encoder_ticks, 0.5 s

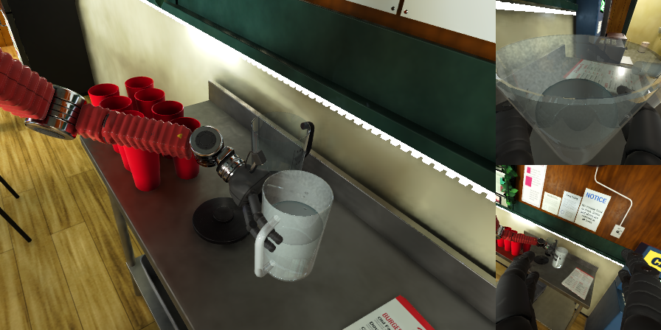R joints 34 21 3 116 101 -83 39, 455 -108 517, 13 99 -7, 92 -10 37, 126, tips 18 -74 147, 18 74 147, -18 74 147, -18 -74 147. L joints -21 35 26 90 -82 31 -154, 463 565 121, 93 -11 -34, -12 -99 0, 120, tips 18 66 148, 18 -70 146, -18 -67 146, -18 64 147. Torso joints 617. Camera 630 83 638, -39 69 -60, 86 51 3
2440,2282,2079,3366,3198,1101,2489,126,18,-74,147,18,74,147,-18,74,147,-18,-74,147,1812,2451,2340,3075,1117,2396,293,120,18,66,148,18,-70,146,-18,-67,146,-18,64,147,617

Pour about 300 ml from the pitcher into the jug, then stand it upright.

2439,2282,2081,3368,3200,1101,2488,126,18,-74,147,18,74,147,-18,74,147,-18,-74,147,1772,2493,2355,3137,1085,2377,391,105,18,30,151,18,-27,151,-18,-8,142,-18,8,143,617
